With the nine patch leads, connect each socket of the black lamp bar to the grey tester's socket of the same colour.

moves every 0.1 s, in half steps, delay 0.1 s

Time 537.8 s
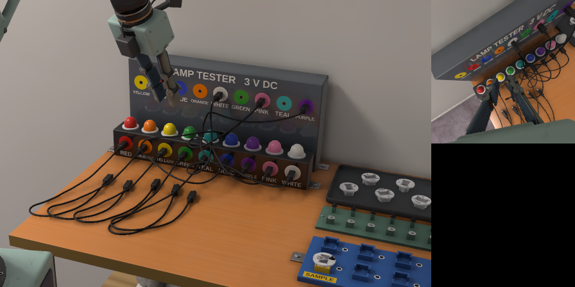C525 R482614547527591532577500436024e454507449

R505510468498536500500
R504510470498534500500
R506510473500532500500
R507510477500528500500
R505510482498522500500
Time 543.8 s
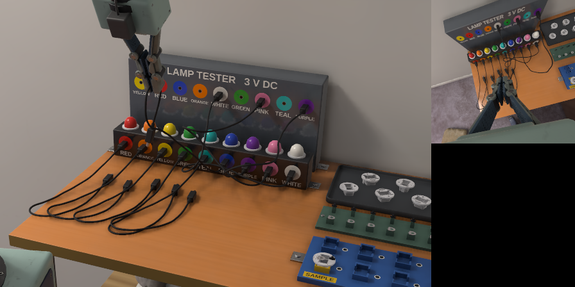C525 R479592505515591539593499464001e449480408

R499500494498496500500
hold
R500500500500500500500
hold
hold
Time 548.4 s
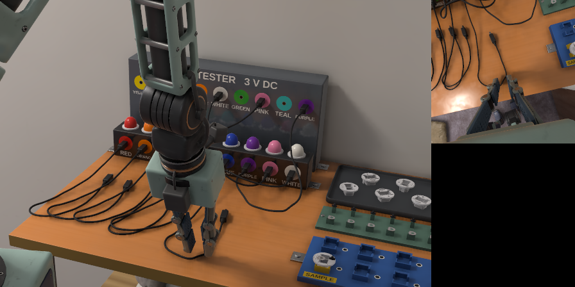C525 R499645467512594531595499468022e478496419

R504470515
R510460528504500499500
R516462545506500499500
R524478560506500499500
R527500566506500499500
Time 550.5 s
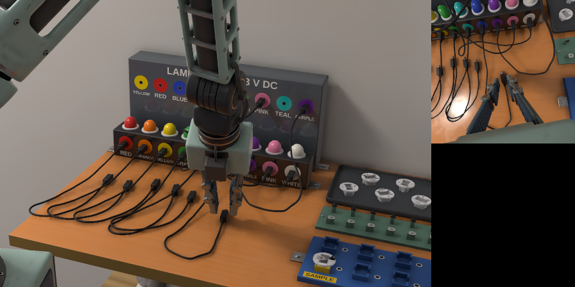C525 R509644495506591541599500485022e490506421

R501520504
R502510502
hold
R500504502500500500490
R500504502500500500490
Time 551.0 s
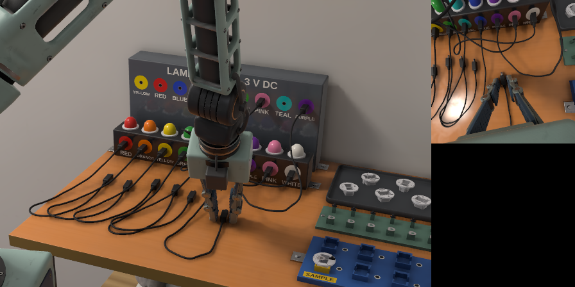C525 R509648496506591541599500485022e492509423

R500504500500502500490
R500502500500502500488
R500502500500500500500
hold
R500500498
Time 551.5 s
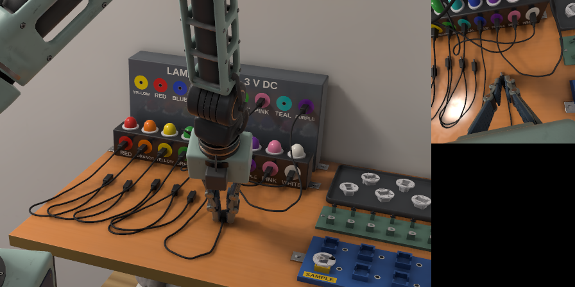C525 R509648496506591541599500485011e492509423

R499490492
R498476484500502500500
R498454484
R497434492500504500500
R494414501500504500500
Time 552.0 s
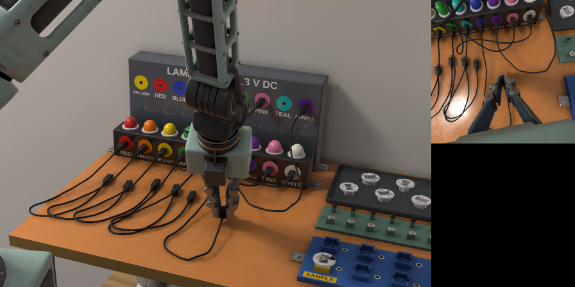C525 R509643493507591542599500484011e490505420

R488404510500504500500
R477402519500504500500
R467410530500504500500
R461420547500504502500
R457430563500504502500
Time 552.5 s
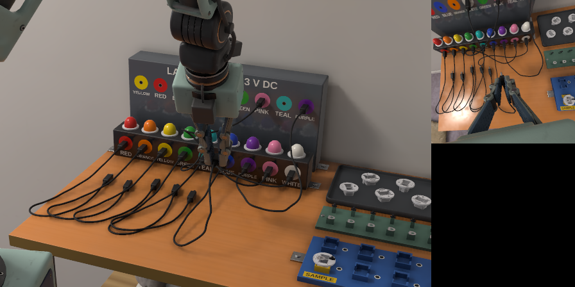C525 R504618497509591541598499480011e476491411

R459450575500506500500
R460468585500506500500
R462482594500504500500
R464490596502504500500
R464492596502504500500
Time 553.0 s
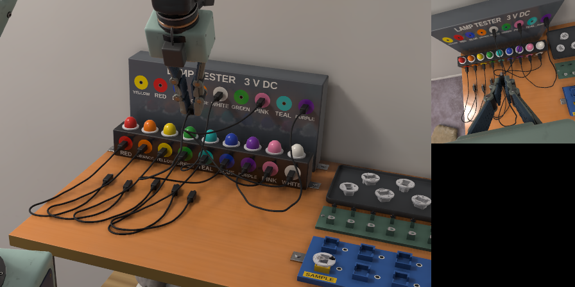C525 R494605518510591540597500475011e466491422

R464492598502504498500e485534563
R464494598502506498500
R466500594502506500500
R469516589502504500500
R477534576502504500500
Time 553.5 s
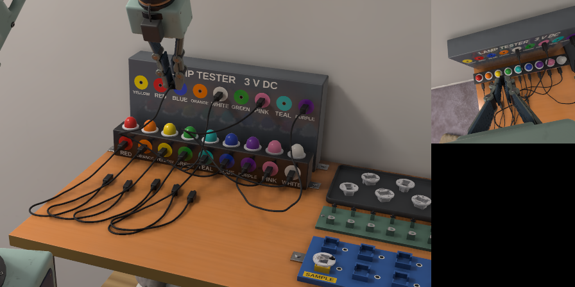C525 R485604545512591539596500471011e462501440

R490546553502504498500
R501548533
R507532519502502500500
R508514515
R505504509
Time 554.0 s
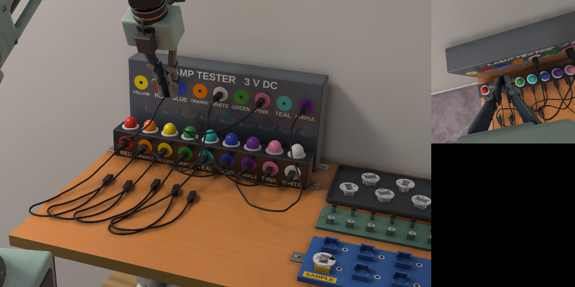C525 R482614558514591539595500468011e460513452

R501500504
hold
hold
hold
R509498505
R516498512500500498500
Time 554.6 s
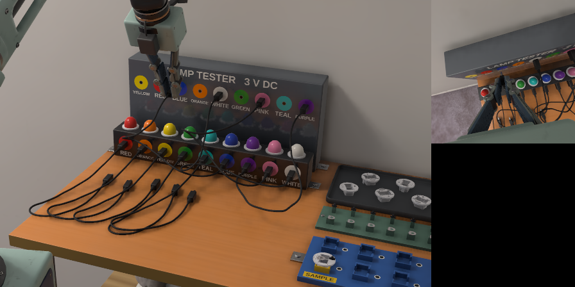C525 R483615560514591540595500467011e460515453

R513500520
R509502523
R508500527
R512500532
R510500530
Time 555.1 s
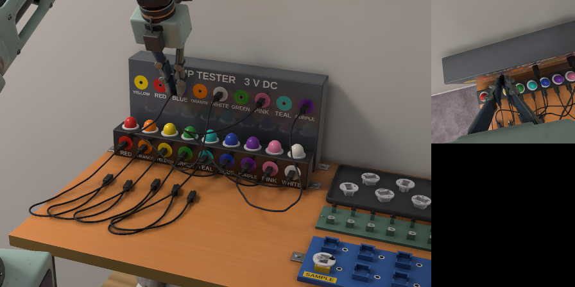C525 R485615563514591538595499467011e461520456

R507500521
R505500511
R500500500
R500500498
hold
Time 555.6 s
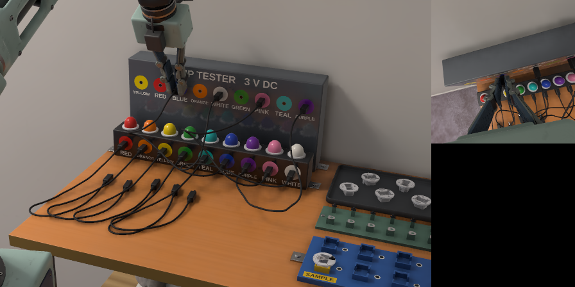C525 R486615564514591539595499467011e461519456

hold
R500498500500500500511
hold
hold
hold
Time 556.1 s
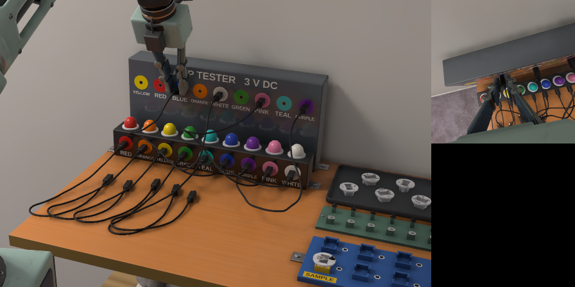C525 R486614563514591539594499467021e461519455

R500498498
R500486488
R497472475500498500500
R501468452
R504472432
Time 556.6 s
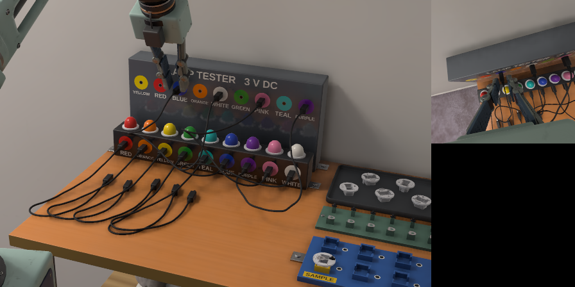C525 R486610560514591540595499468022e461515453

R508484414500498500500
R514496405
R516504403
R514506403498498502500
R514506403
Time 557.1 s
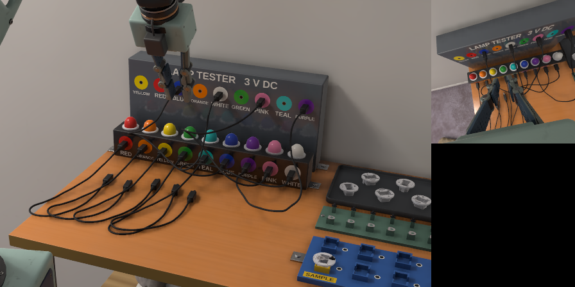C525 R489608532514590541595499469022e462496433

R518508404498498500500
R518514402498498500500
R517524409
R516550432498498502500
R514574462
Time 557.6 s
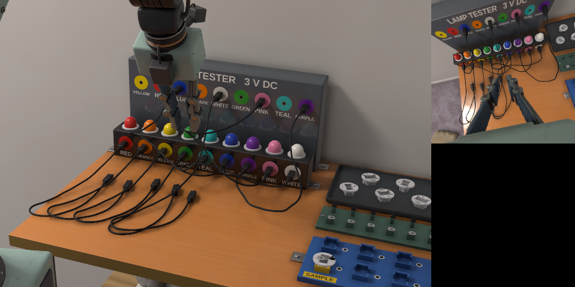C525 R492612509513590541596499471022e463489421

R511590492498498500500
R508590511
R507574519
R506556515500500500500
R505536511
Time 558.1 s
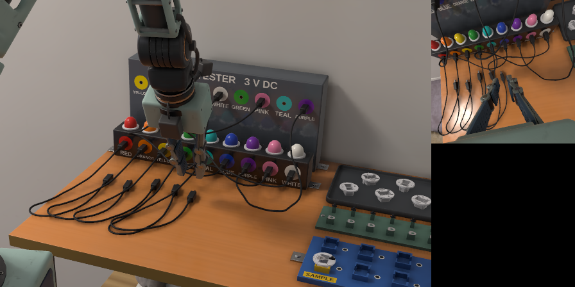C525 R495636509512591540596499472022e470500434

R503522508
R501510504
R500504500
hold
hold
hold
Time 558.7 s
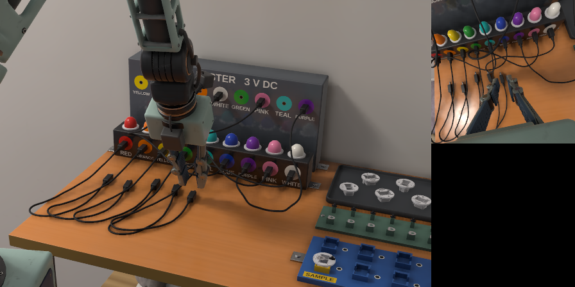C525 R495639511512591540596499472022e470502436

R497530506500492500500
R494556511498488500500
R499550510
R499526506500498500500
R500508502
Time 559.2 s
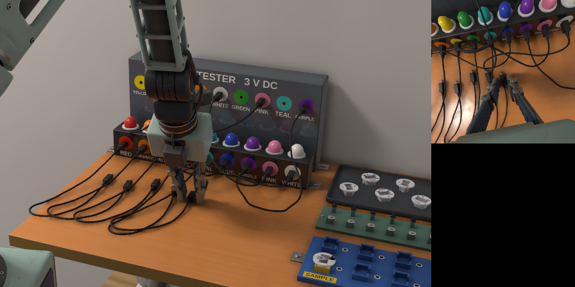C525 R495648512510591540597499477022e474508440

hold
R500504500500500500478
hold
hold
hold
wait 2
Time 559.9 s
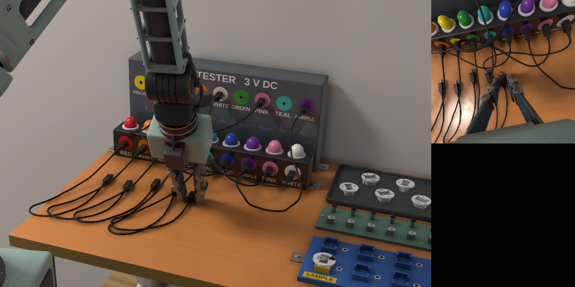C525 R495648512510591541597499478022e474509441

R504504501
hold
hold
hold
R500502498
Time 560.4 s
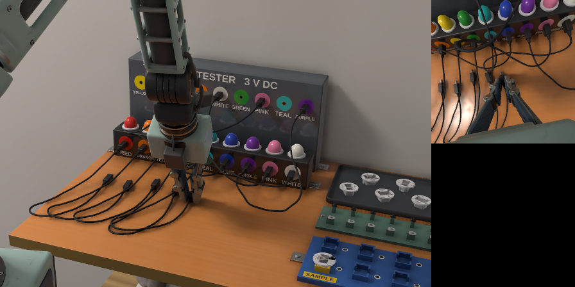C525 R495648512510591541597500478011e474509441

R498500486
R496494471
R492478456
R490456454500502500500
R492428469500504500500
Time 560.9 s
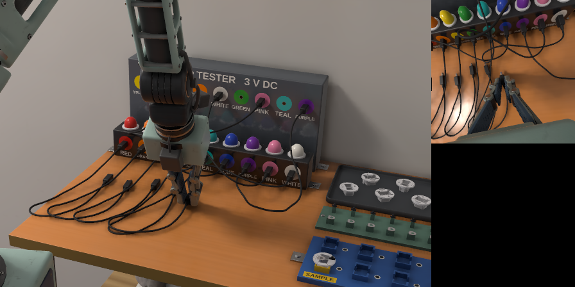C525 R493645505510591541597499477011e473505438

R499408490
R513398510498502502500
R525402526500504502500
R535410539e514484458
R544418547500502500500e520496475
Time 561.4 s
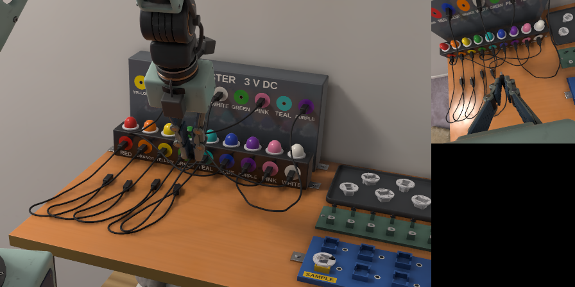C525 R496620506511591540597500474011e470492422

R559432553500504500500e525510493
R568450560
R576468563
R579478566502504498500
R582488564
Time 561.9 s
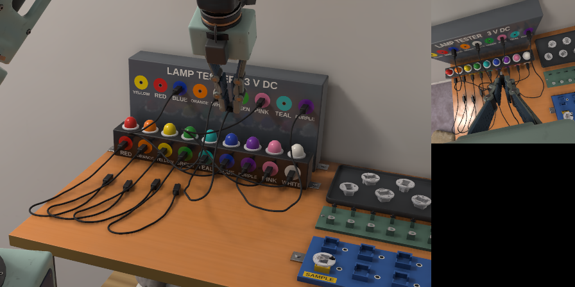C525 R514605522511591539596500472011e478497422

R580496564502504498500
R574514561
R565532556502504498500
R540544542
R518546529
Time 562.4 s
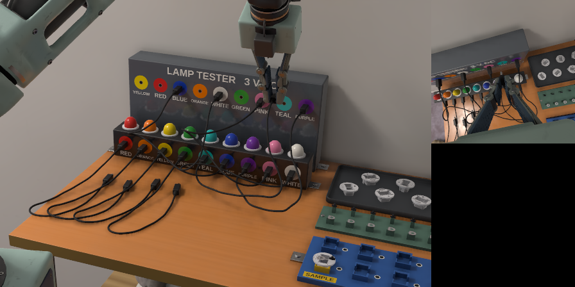C525 R533609537513591539595500469011e488514434

R507532521
R504514517500502498500
R503504510
R501500504
hold
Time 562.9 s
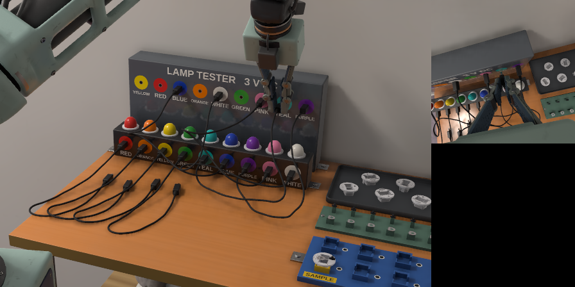C525 R535615542514591539595499468011e489522440

R500500500
hold
hold
R503500505
R507500507502500502500
R508500515
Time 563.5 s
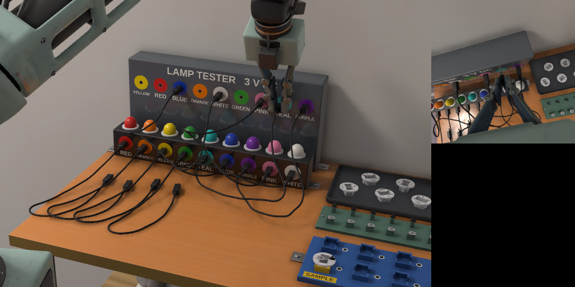C525 R536615542514591539595499468011e489523440

R509498520
R510498530
R510500532
R508502527
R507502521
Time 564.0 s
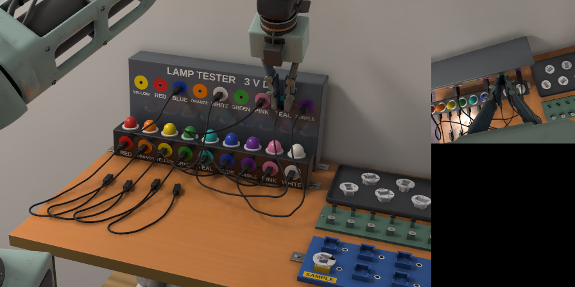C525 R537615545512592538595501468011e489529444

R504502513
R500502502
R500500500
hold
hold
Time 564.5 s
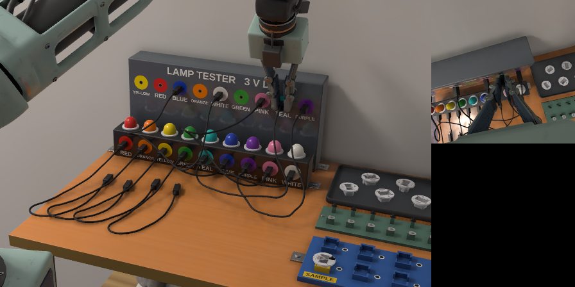C525 R537615545513591539595500467011e489526442

R500500502500500500511
hold
hold
hold
R500498498
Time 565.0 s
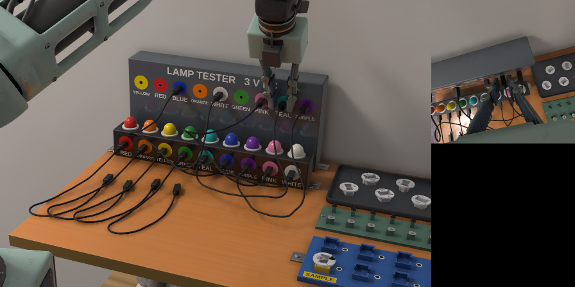C525 R537615545513591539595500467022e489527443

R493484489500498500500
R485470480500496500500
R465464465500494500500
R446474454500492500500
R429486445500490500500
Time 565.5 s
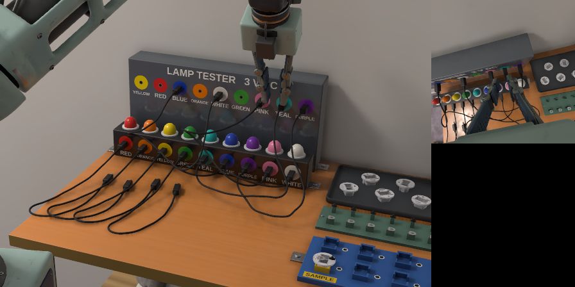C525 R530608538512591540596500472022e487514435

R419496442500490500500
R415504441498490500500e474442454
R413508441498490502500
R413508441498490502500
R413508441498490502500
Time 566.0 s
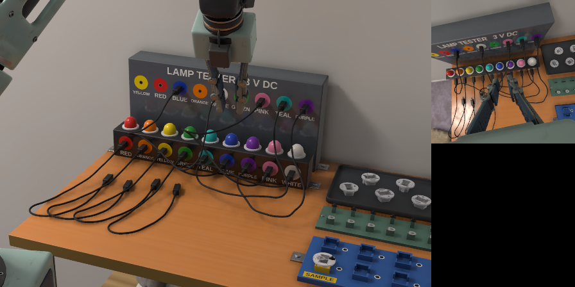C525 R509609524509591541598499479022e481501425

R415512443498490502500
R419522448500492502500
R433546460500492502500
R452572479498490502500
R478588501498490502500
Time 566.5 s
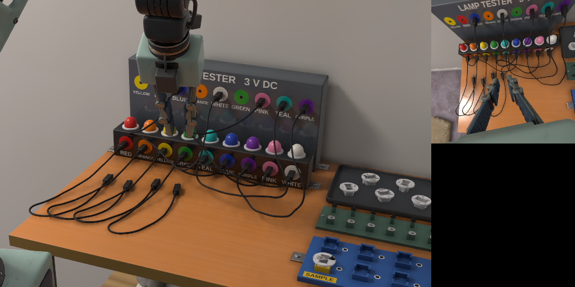C525 R488616511506590542599500488022e471492419

R498590516500490502500
R505576519500492500500
R506560517500494500500
R502538512
R505524507
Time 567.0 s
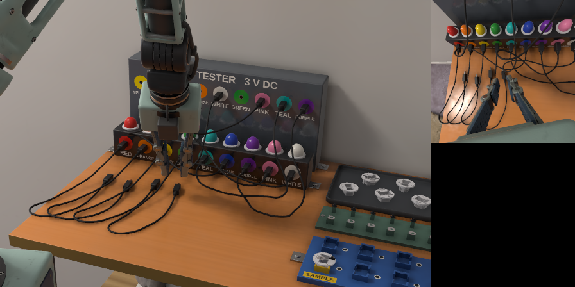C525 R487637515501591542600501495022e478503431

R502512502
hold
hold
hold
R500530514498500498500
R500558526
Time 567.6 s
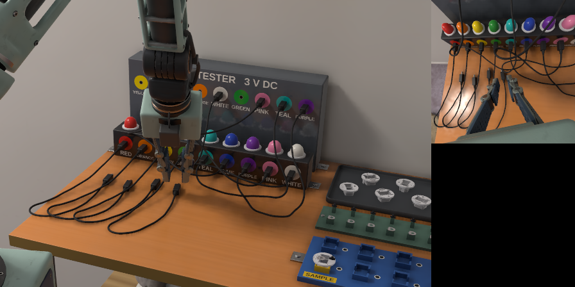C525 R488639515502591542600500495022e479505433

R499554522
R501528510
R502508502
R502508502500502500478
hold
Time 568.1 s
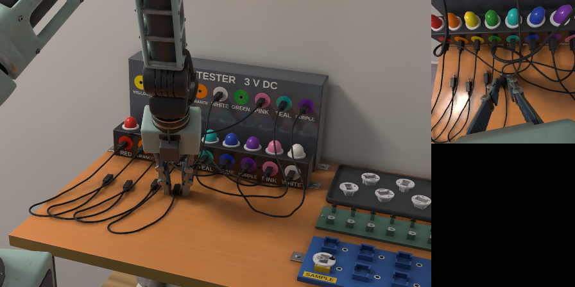C525 R488648519502591541600500495022e478512441

hold
hold
hold
hold
R499504492
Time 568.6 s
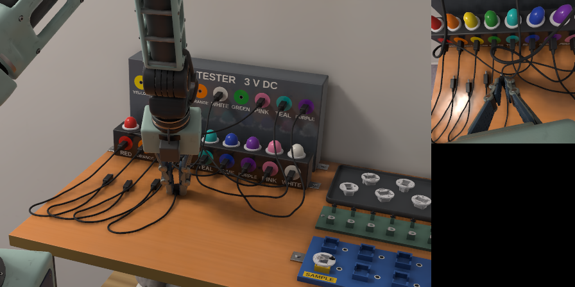C525 R488648519503591541600500494011e478512441

R499502478
R498496455498502500500
R499488439498504500500
R498462443498506500500
R498430457498508500500
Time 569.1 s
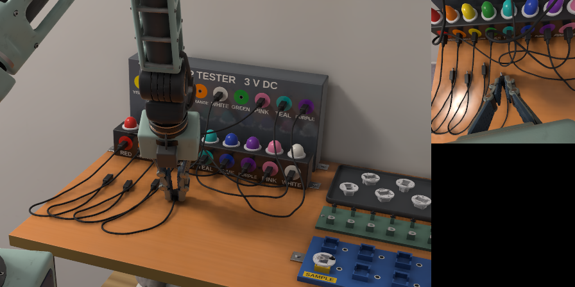C525 R488647511504591542600499493011e477508438

R501410482498508500500
R503402507500508500500
R508402527500508502500
R512410540500508502500
R521420553500508500500
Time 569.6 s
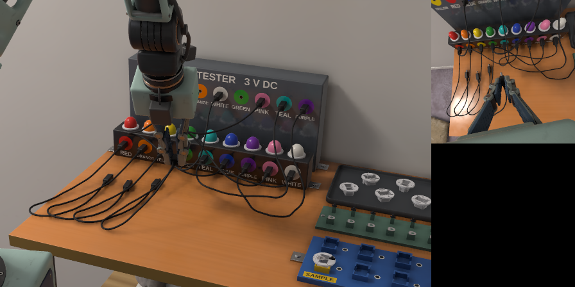C525 R489621509507591541599499484011e470493423

R531428565500508500500
R542446573500508500500
R553462578500508500500e523532534
R557478579502508498500e528542542
R561488579502508498500
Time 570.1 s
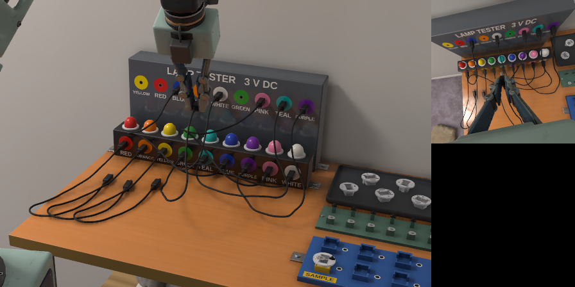C525 R498606526509592539597500478011e472496427

R559502579502508498500
R553524570502508498500
R539540554502508498500
R521548537502506498500
R511538524502504498500
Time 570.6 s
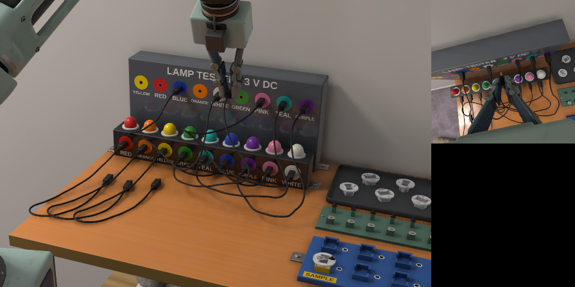C525 R513610545512592538596499471011e478512441

R505520519
R504506513502502500500
R501502508
hold
R500500500
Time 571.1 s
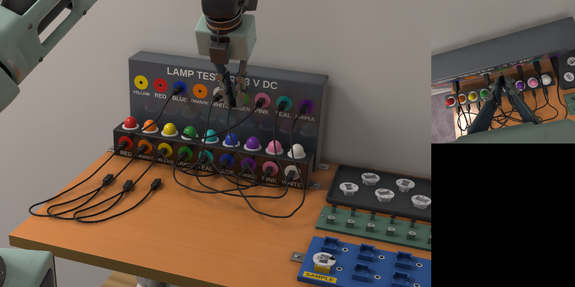C525 R515615550514591539595500468011e478518446

hold
hold
hold
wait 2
R506498501
R510496503500502500500
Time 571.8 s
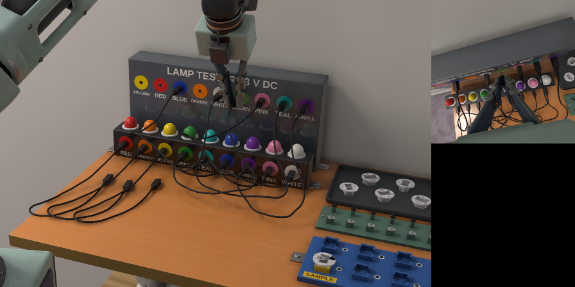C525 R515615550514591539595500468011e478518445

R510496512
R509498520
R507500525
R510500528
R509500523
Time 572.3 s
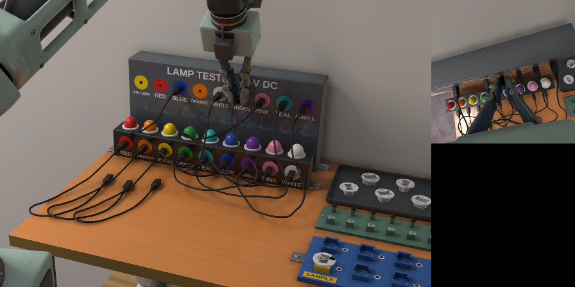C525 R517615553513592537595500467011e479523449

hold
R503500507
R500500498
R501500496
hold
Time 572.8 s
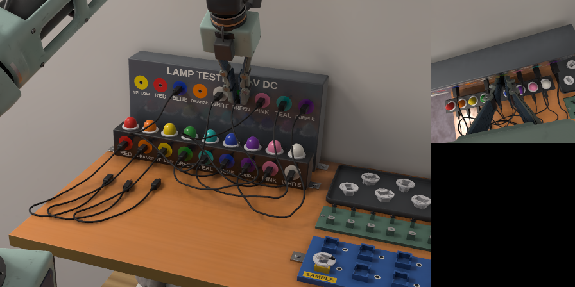C525 R517615553514591539595500468011e479522448

hold
R500500498500500500511
hold
hold
hold
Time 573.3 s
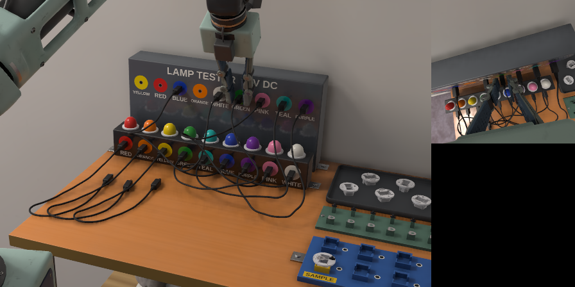C525 R517615552514591539595500467022e479521447

R498496498
R492482489
R483468477
R464468458500498500500
R445474444
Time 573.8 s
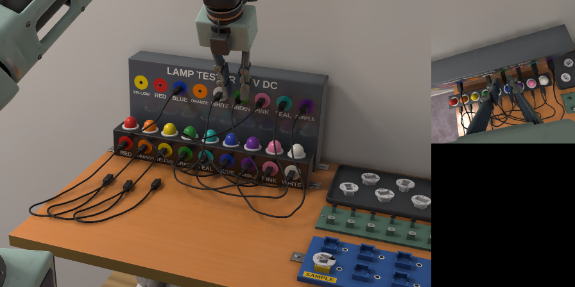C525 R514610549514591539595499468022e478516445

R431488434
R423500428498498500500
R417506428
R419508428
R417512428500498502500
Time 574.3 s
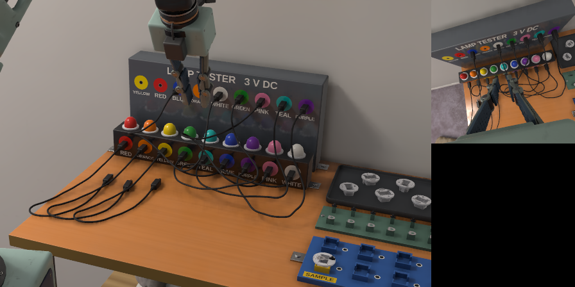C525 R494608530514591540595499469022e467498433

R419518430
R431544444498498502500
R447570464
R473590492498498500500
R494596511498498500500
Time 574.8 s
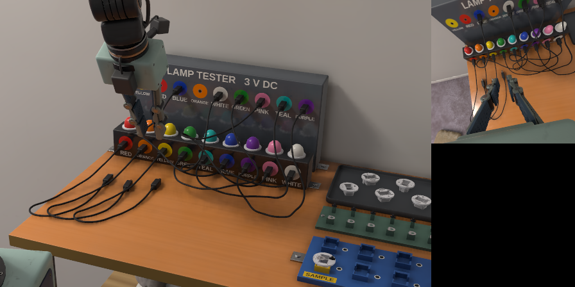C525 R476620516513591540595499470022e455491429

R505584519
R508564515500498500500
R505540511
R503524507
R501512504
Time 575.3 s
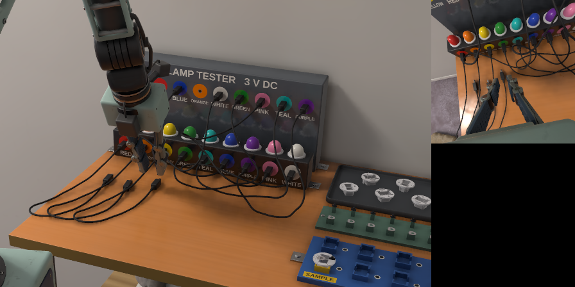C525 R477638520513591540596499472022e455502443

hold
hold
R500500500
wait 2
R502528512500498502500
R503552523
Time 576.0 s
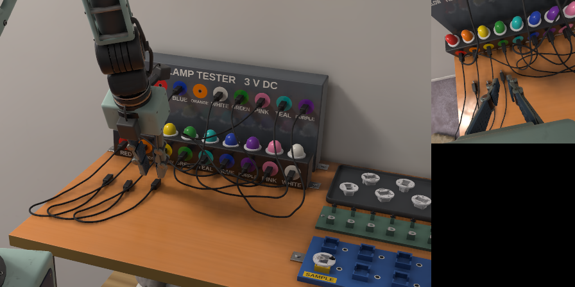C525 R477639521512591540596499472022e455503445

R503548519498498500500
R499526508
R500508500
hold
hold
